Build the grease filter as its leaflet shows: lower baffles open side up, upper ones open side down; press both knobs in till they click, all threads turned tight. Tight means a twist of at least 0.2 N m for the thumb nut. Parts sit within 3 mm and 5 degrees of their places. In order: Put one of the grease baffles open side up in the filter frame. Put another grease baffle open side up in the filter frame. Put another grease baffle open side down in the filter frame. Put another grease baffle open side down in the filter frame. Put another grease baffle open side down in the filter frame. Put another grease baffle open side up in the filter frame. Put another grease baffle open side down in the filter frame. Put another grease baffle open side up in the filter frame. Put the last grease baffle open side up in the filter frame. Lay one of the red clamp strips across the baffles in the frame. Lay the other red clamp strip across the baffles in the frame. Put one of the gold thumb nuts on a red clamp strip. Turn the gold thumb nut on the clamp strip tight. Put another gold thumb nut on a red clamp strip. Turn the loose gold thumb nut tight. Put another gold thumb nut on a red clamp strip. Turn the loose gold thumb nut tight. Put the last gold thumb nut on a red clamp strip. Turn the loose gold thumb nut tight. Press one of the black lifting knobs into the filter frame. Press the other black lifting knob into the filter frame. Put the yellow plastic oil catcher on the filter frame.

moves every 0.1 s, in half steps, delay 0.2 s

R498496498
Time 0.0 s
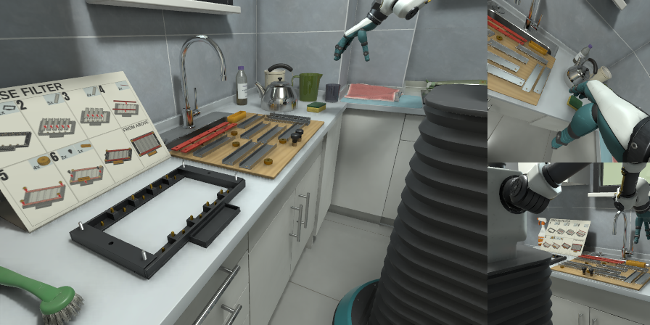C525 R606524531500600500422500563096t515488623i521606624m504606625r487607622l472604602e696440499

hold
Ri501500500r500489501l500498501
Ri502500500m501500500r500458494l502476507
R501498496m502500500r502436467l506446496
Rm502500500r503448447l507438468
Ri501500500r502476456l504462454
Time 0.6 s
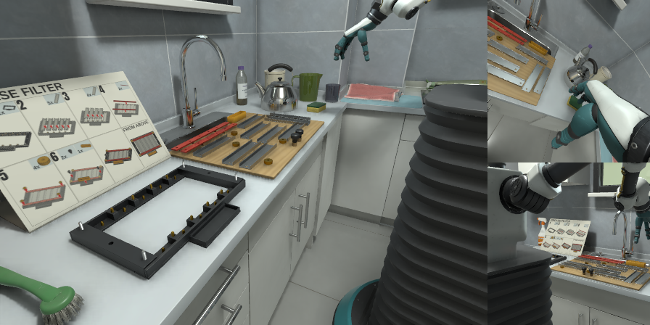C525 R605524531500600500422500563096t515488623i522605624m504606625r487578620l473590608e696439499

Rl502488463
Rl500500484
Rr500501495l501500494
Rr500501496l501500498
R502496502502500500500
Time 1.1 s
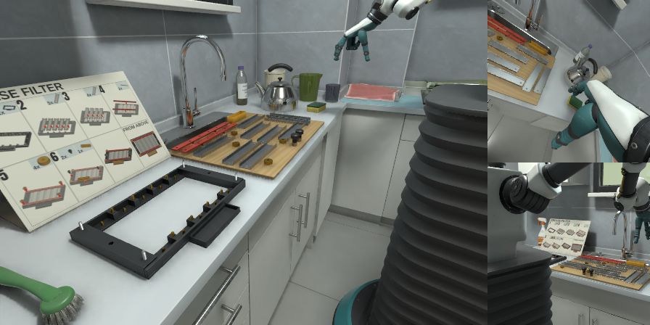C525 R606524531500600500422500563096t515488623i524605624m506606625r490539570l478538562e696440499

R505492507
R512488514504502501500
R518486519506502501500
R521484523508504501500
R527484526508504501500
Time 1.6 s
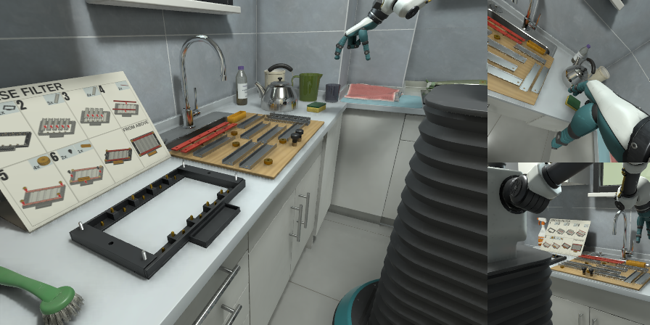C525 R607523533500600501423499564096t515488623i524605624m506606625r490540567l479539560e698441499

R530486528
R533490527506502501500
R533492525506500499500
R532496520
R530500516503498496500
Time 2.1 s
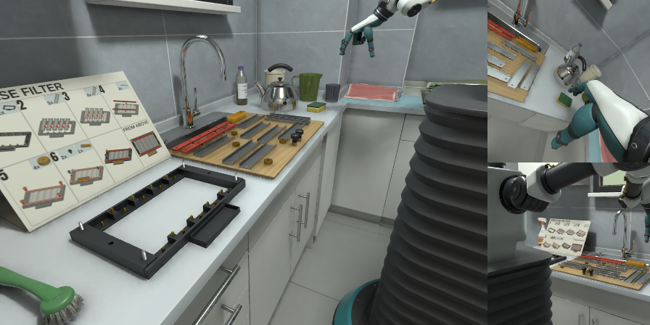C525 R614521540499600507424495565096t515488623i524605624m506606625r490540567l479539560e709453499

R525506509501494496500
R520508503499492496500
R513512496496488497500
R503516490494486497500e497618495
R494518483494482497500e484606498
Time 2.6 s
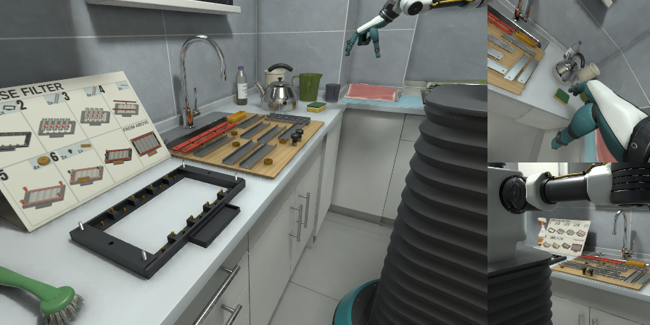C525 R621522543501600507422496562096t515488623i524605624m506606625r490540567l479539560e717475499

R489516480494478497500e476590499
R479514475494476497500
R475512472496476499500
R472510470496476499500
R474504470496476499500
